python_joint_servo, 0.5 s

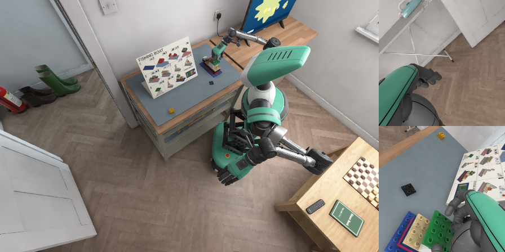R joints 114 119 -85 127 118 -72 -39, 354 -384 120, 2 1 -100, 69 73 2, 32, tips 16 15 108, 15 80 109, 6 44 73, -9 40 64, -22 40 58. L joints 95 145 -43 131 104 -83 33, 245 500 266, 0 1 -100, -77 -64 0, 96, tips 15 12 123, 21 -106 124, 4 -106 125, -13 -107 122, -28 -104 102. Torso joints 147. Base. Camera 436 716 1054, 4 -46 -88, -99 -16 4
right.servo_j([1.983, 2.072, -1.484, 2.218, 2.053, -1.262, -0.681])
right.gripper.move(0.032)
right.move_thumb(0.016, 0.015, 0.108)
right.move_index(0.015, 0.080, 0.109)
right.move_middle(0.006, 0.044, 0.073)
right.move_ring(-0.009, 0.040, 0.064)
right.move_little(-0.022, 0.040, 0.058)
left.servo_j([1.654, 2.532, -0.751, 2.287, 1.818, -1.444, 0.582])
left.gripper.move(0.096)
left.move_thumb(0.015, 0.012, 0.123)
left.move_index(0.021, -0.106, 0.124)
left.move_middle(0.004, -0.106, 0.125)
left.move_ring(-0.013, -0.107, 0.122)
left.move_little(-0.028, -0.104, 0.102)
torso.move(0.147)
base.move(0.000, 0.000, 0.000)

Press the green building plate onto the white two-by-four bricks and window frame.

right.servo_j([1.969, 2.082, -1.510, 2.231, 2.040, -1.237, -0.697])
right.gripper.move(0.034)
right.move_thumb(0.016, 0.014, 0.109)
right.move_index(0.016, 0.081, 0.111)
right.move_middle(0.006, 0.044, 0.074)
right.move_ring(-0.010, 0.040, 0.065)
right.move_little(-0.021, 0.039, 0.059)
left.servo_j([1.653, 2.532, -0.753, 2.289, 1.816, -1.443, 0.584])
base.move(0.000, 0.000, 0.001)
